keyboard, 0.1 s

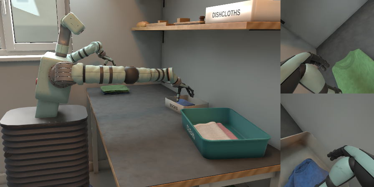R 273 397 1500, 17 98 8, 89 -19 41, 81, tips 13 -12 103, 18 89 104, 3 89 105. L -239 290 1964, 0 100 0, -89 0 -46, 56, tips 12 -5 105, 18 -74 105, 4 -74 105. Base. Camera 1272, 0 24 97, 100 0 0

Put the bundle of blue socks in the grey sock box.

R> a4 r15 s1
